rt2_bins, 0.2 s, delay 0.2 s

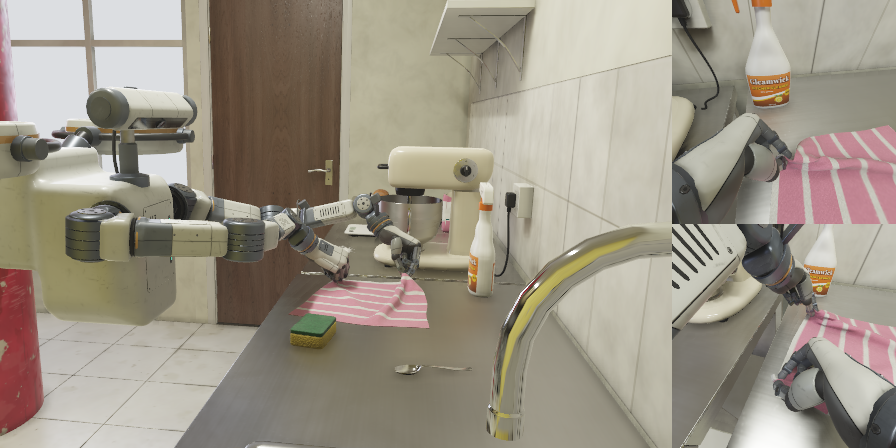R 441 296 921, 2 54 -84, 100 -6 -2, 0, tips 18 38 122, 17 54 122, 6 43 68, -10 40 60, -21 39 55. L 626 259 946, 6 -58 -82, -99 -13 2, 0, tips 6 -44 122, 17 -50 124, 7 -45 63, -10 -43 56, -22 -42 51. Camera 610 -1075 1333, -12 97 -19, 99 13 2

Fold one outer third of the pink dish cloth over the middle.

0 128 128 127 128 128 128 255 128 129 128 128 127 128 128 128 127 128 128 128 128 129 127 128 128 128 128 128 128 255 128 128 128 128 128 128 128 128 128 128 128 128 128 128 128
